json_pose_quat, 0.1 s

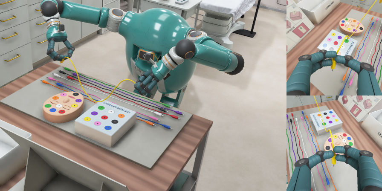R 599 -172 199, 37 61 -70, 90 -42 12, 0, tips 0 -10 130, 12 6 129, -12 9 131. L 640 202 213, 39 -57 -72, -86 -50 -7, 0, tips 0 10 129, 12 -3 130, -12 -11 130. Base. Camera 1681 721 912, -77 -36 -53, -47 88 9
{"right": {"position": [0.599, -0.172, 0.199], "rotation": [0.162, -0.765, -0.515, -0.352], "gripper": 0.000, "thumb": [0.000, -0.010, 0.130], "index": [0.012, 0.006, 0.129], "middle": [-0.012, 0.009, 0.131]}, "left": {"position": [0.640, 0.202, 0.213], "rotation": [0.157, 0.796, -0.476, 0.339], "gripper": 0.000, "thumb": [0.000, 0.010, 0.129], "index": [0.012, -0.003, 0.130], "middle": [-0.012, -0.011, 0.130]}, "base": [0.000, 0.000, 0.000]}

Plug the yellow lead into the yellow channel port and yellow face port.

{"right": {"position": [0.629, -0.147, 0.210], "rotation": [0.190, -0.745, -0.485, -0.417], "thumb": [0.000, 0.000, 0.123], "index": [0.012, 0.001, 0.126], "middle": [-0.012, -0.003, 0.125]}, "left": {"position": [0.678, 0.168, 0.224], "rotation": [0.187, 0.785, -0.435, 0.399], "thumb": [0.000, -0.004, 0.119], "index": [0.012, 0.008, 0.123], "middle": [-0.012, 0.000, 0.124]}}
